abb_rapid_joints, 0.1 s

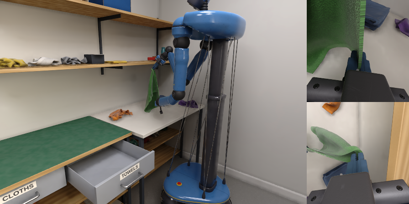R joints -20 22 135 -2 -115 -84, 532 -57 1250, 63 20 -75, 73 14 66, 4. L joints -25 -5 77 76 -28 -86, 470 -81 878, 53 -76 -38, -82 -58 0, 7. Torso joints 796. Base. Camera -592 1381 1383, 60 -76 -25, -79 -62 1
T_ROB_R: MoveAbsJ [-20.1,22.5,134.6,-1.9,-115.4,-84.1], vmax, fine, tool0;
T_ROB_R: g_MoveTo 3.7;
T_ROB_L: MoveAbsJ [-25.3,-4.5,76.8,75.7,-28.0,-86.0], vmax, fine, tool0;
T_ROB_L: g_MoveTo 7.4;
Set_torso [795.7];
Set_base [0.0,0.0,0.0];

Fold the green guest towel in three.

T_ROB_R: MoveAbsJ [-20.2,22.5,134.6,-1.9,-115.5,-84.1], vmax, fine, tool0;
T_ROB_R: g_MoveTo 2.1;
T_ROB_L: g_MoveTo 0.0;
Set_base [-0.1,0.1,0.0];
